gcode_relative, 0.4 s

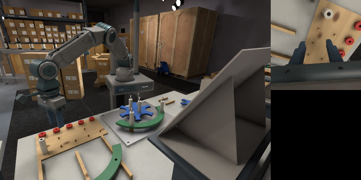R 538 -454 136, 0 1 -100, -77 -64 0, 44. Base. Camera 1098 -338 470, -86 36 -36, 38 93 2

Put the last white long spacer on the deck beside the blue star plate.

G91 G1 X4.3 Y-50.9 Z-29.2
